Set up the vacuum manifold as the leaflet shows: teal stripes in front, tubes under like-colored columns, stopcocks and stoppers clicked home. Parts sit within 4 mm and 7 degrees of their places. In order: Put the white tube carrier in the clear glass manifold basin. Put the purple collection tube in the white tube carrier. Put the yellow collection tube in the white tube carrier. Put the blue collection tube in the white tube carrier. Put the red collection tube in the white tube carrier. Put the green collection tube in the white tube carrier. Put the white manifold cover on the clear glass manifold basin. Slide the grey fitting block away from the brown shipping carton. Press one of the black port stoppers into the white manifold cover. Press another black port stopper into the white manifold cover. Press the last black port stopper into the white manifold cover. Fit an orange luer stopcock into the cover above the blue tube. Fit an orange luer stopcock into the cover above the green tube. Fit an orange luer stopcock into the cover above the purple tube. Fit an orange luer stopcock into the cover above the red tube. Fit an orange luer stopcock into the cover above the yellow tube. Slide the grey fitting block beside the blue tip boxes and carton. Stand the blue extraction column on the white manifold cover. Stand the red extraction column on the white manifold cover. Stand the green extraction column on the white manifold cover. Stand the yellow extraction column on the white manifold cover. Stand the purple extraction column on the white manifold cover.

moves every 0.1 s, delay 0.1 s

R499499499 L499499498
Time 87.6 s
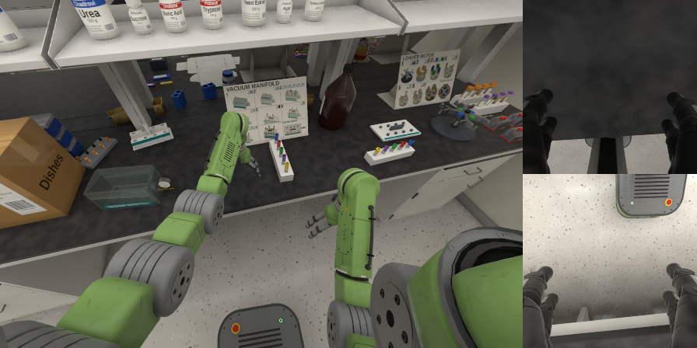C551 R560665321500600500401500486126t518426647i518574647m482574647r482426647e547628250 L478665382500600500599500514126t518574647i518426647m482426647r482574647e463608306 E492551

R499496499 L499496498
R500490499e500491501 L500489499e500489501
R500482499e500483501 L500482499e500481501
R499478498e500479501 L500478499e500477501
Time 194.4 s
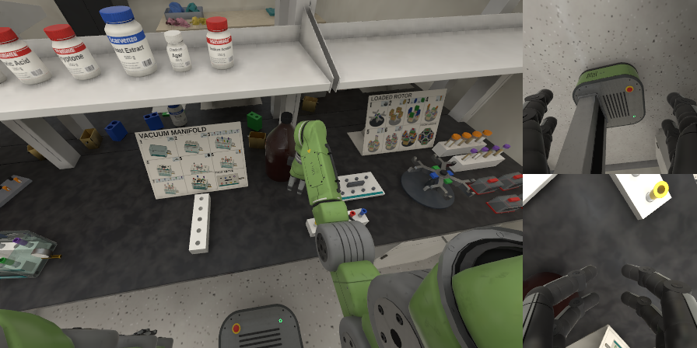C551 R544659365499600500467499406027t518478646i518521646m482521646r482479646e546606289 L390747233529596497512500599126t518574647i518426647m482426647r482574647e438647236 E492551

R560510517501485499500
R560510517501485499500
R560511517501486499500
R560512517501487499500
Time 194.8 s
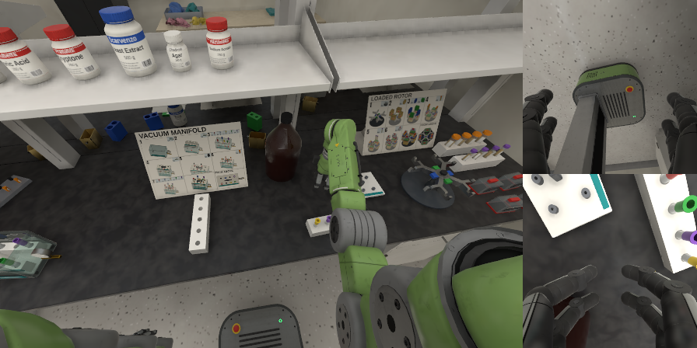C551 R569664372499600499487499401027t518478646i518521646m482521646r482479646e556605297 L390747233529596497512500599126t518574647i518426647m482426647r482574647e438648236 E492551

R560513517501487499500
R560513517501486499500
R558513517501487499500e530495526 Le500499500
R556512516501488499500e531496525 Le500498500
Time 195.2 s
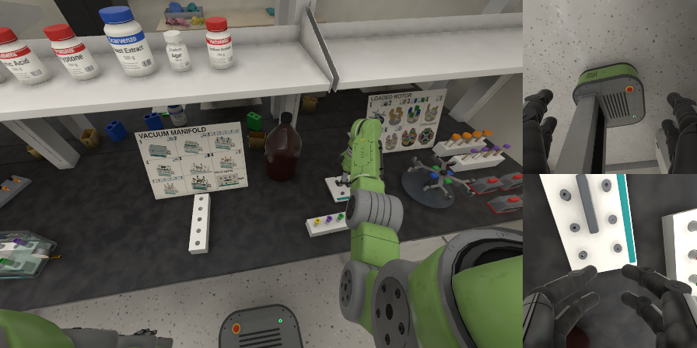C551 R591669379499600499504499400027t518478646i518521646m482521646r482479646e568601308 L389747233529596497512500599126t518574647i518426647m482426647r482574647e437647236 E492551

R547511513501492499500
R537509510
R521505505
hold
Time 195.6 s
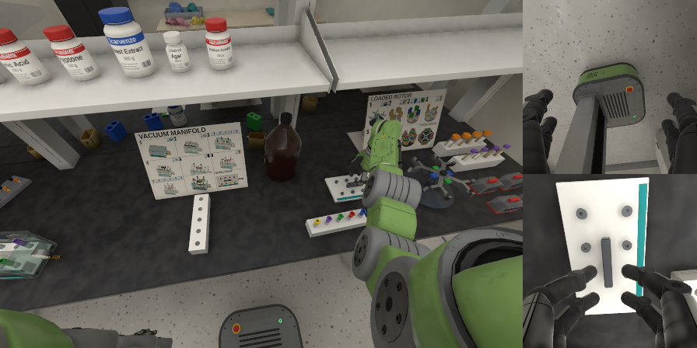C551 R609674383499600498514498401027t518478646i518521646m482521646r482479646e577597315 L389747232529596497512500599126t518574647i518426647m482426647r482574647e437647236 E492551

hold
hold
R499499500501500500500
R499500500
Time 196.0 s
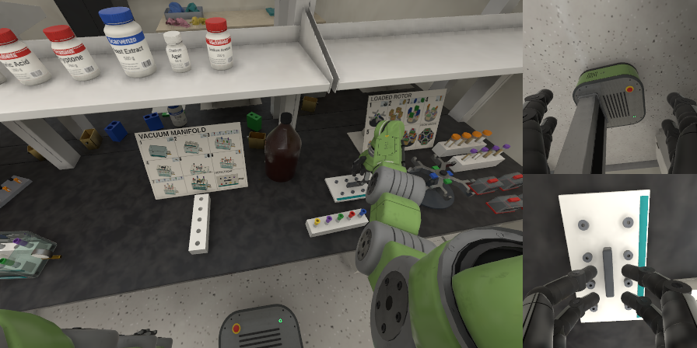C551 R610674384500600499514499401027t518478646i518521646m482521646r482479646e578598315 L389747233529596497512500599126t518574647i518426647m482426647r482574647e437647236 E492551

R498503500
R496507500501499500500
R497511499
R498514498
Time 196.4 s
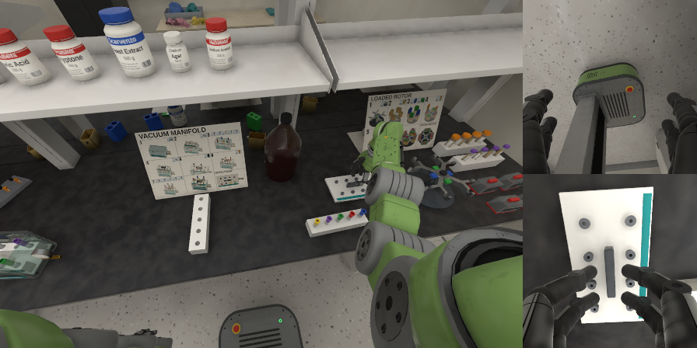C551 R608676384500600500514501401027t518478646i518521646m482521646r482479646e577599315 L389747232529596497512500599126t518574647i518426647m482426647r482574647e437647236 E492551

R499516499
R500517499t500502500i500498500m500498500r500502500
R499514499t500504500i500495500m500496500r500504500
R500508499t500504500
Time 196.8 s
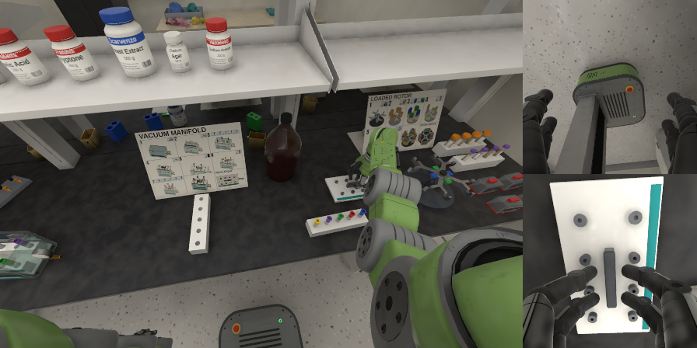C551 R608684384500600500514500401025t518479646i518521646m482520646r482480646e577601316 L389747232529596497512500599126t518574647i518426647m482426647r482574647e437647236 E492551

Rt500504500i500495500m500496500r500504500
Rt500504500i500495500m500496500r500504500
Rt500504500i500495500m500496500r500504500
Rt500504500i500495500m500496500r500504500
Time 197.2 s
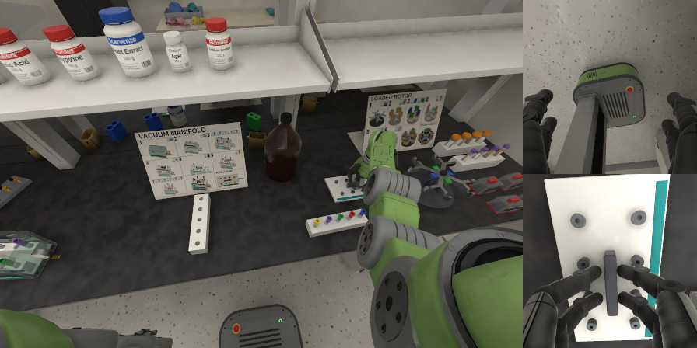C551 R608685384500600500514501401014t518485646i518515647m482516646r482485646e578601316 L389747232529596497512500599126t518574647i518426647m482426647r482574647e437647236 E492551

Rt500504500i500500499m500501500r500504500
Rt500499500i500501499r500504500
Rt500505498i500490496m500492497r500507497
Rt500517492i500472487m500473487r500523488
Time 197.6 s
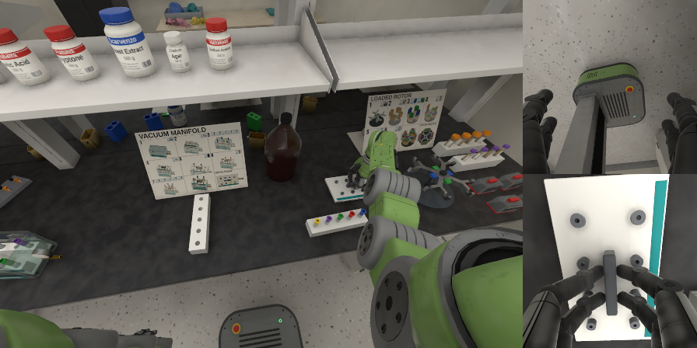C551 R608685384500600501514501401013t518487647i518515646m482516646r482488646e577601316 L389747233529596497512500599126t518574647i518426647m482426647r482574647e437647236 E492551

Rt500528484i500459474m500460475r500537475
Rt500531481i500457470m500458471r500541470
R500495499
R499491499t500530481m500459472
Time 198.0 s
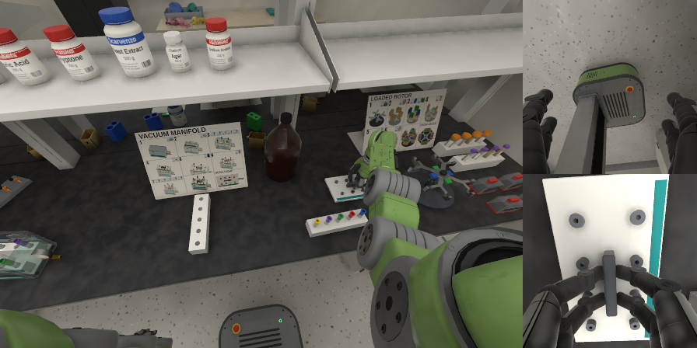C551 R608685384500600500514500401007t518489646i518512646m482513645r482490645e577601316 L389747232529596497512500599126t518574647i518426647m482426647r482574647e437647236 E492551

R500484499
R500479498
R499482498
hold
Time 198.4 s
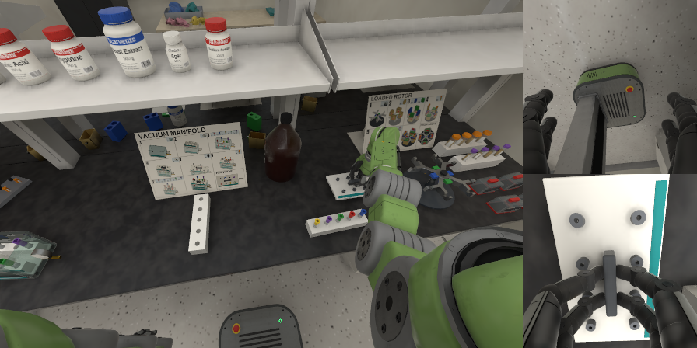C551 R608679384500600501514501401007t518489645i518512646m482513645r482490645e577601314 L389747232529596497512500599126t518574647i518426647m482426647r482574647e437647236 E492551

hold
hold
R500497499
hold
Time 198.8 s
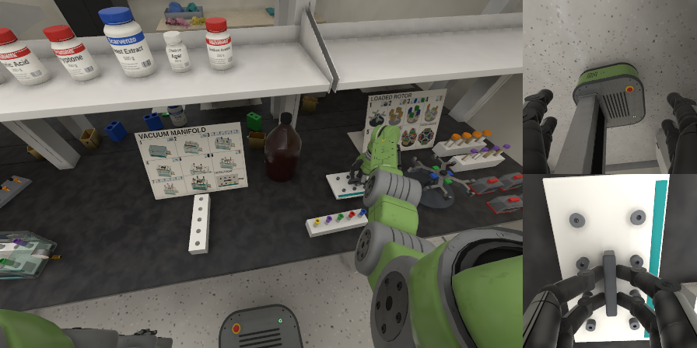C551 R608679384500600501514501401007t518489645i518512646m482513645r482490645e577600314 L389747232529596497512500599126t518574647i518426647m482426647r482574647e437647236 E492551

R495492497
R487485494500501500500
R477478491
R468475487500501500500
